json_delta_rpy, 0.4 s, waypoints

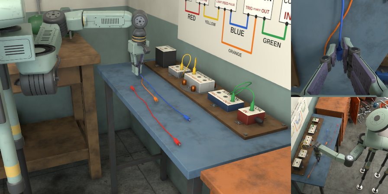R 670 283 46, -2 12 -99, -98 -22 -1, 12. Base. Camera 235 -1085 542, 30 86 -41, 94 -33 -1

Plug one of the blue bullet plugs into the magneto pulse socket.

{"arm": {"position": {"x": 0.7, "y": 0.2, "z": 29.5}, "rotation": {"roll": -26.0, "pitch": -5.7, "yaw": -3.5}, "grip": 0.00}, "base": {"forward": -0.1, "left": 0.0, "turn_left": 0.0}}
